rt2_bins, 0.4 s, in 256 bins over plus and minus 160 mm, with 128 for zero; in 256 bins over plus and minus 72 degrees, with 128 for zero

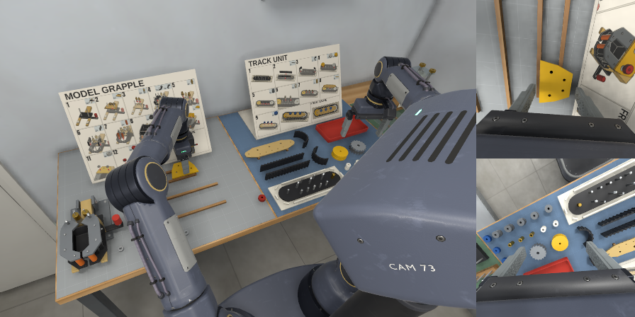R 410 -454 161, 0 0 -100, 34 94 0, 110. L 603 106 43, 0 0 -100, 100 0 0, 72. Base. Camera -43 204 749, 61 -29 -73, -39 -92 4

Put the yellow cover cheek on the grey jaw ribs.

0 128 128 128 128 128 128 0 127 129 112 128 128 128 181 128 128 128
